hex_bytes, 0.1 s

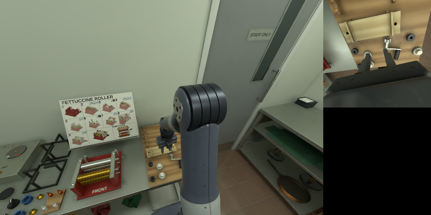R 28 637 424, -1 100 0, 93 1 37, 38. Base. Camera 749, 0 59 81, 100 0 0

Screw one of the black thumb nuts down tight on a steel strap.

7EB9468607F97F97CFA6B800800800
